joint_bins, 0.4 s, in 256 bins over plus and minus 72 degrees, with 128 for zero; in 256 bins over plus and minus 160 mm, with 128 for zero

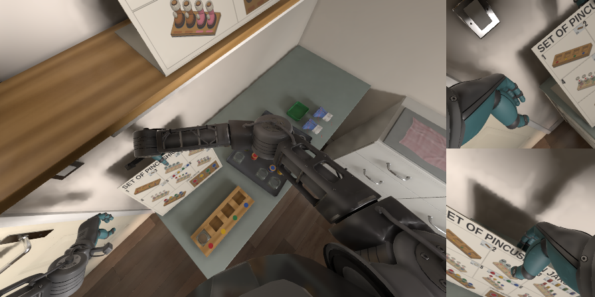R joints 69 -2 -86 76 51 -79 61, 478 160 257, -29 -10 -95, 90 30 -30, 41, tips 15 19 124, 23 75 126, 6 75 126, -10 41 66. L joints -23 117 -41 138 -12 -45 134, 296 429 209, 0 2 -100, -96 -28 -1, 29, tips 15 -25 124, 24 -69 125, 6 -69 126, -10 -40 66. Torso joints 614. Base. Head -19 69. Camera 213 -18 872, 34 -12 -93, -33 -94 0

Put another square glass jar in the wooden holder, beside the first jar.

131 131 128 138 120 128 135 109 128 128 128 128 128 128 128 128 128 128 128 128 128 128 128 128 128 128 128 78 128 128 128 128 128 128 128 128 128 128 128 128 128 128 128 128 128 128
